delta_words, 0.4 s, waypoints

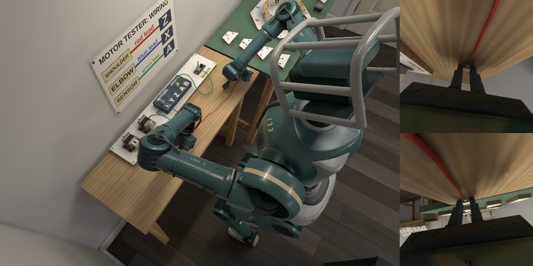R 221 991 879, 44 65 61, -81 -1 59, 17. L -111 988 426, -37 76 -53, 81 -1 -58, 17. Base. Camera 1007, 0 88 48, 100 0 0

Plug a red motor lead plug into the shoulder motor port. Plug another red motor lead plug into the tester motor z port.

R left 2 up 17 near 1 ccw 1 close 17 L left 1 up 16 away 1 tipaway 2 tipright 2 close 17 B500500500
